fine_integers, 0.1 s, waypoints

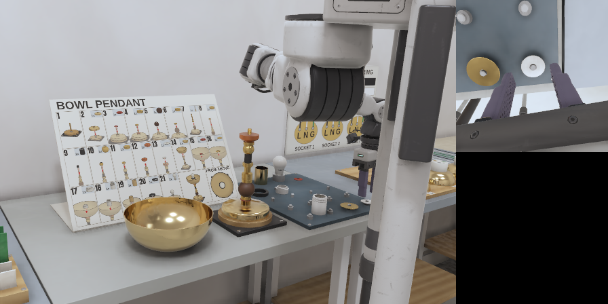R 133 -531 42, -1 1 -100, -55 -84 0, 46. Base. Camera 179 738 425, 27 -93 -23, -96 -28 4
13340,-53051,4166,-30032,8972,154,4644,0,0,0

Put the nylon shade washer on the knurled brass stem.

13322,-53199,3266,-30038,8984,162,4644,0,-2,0
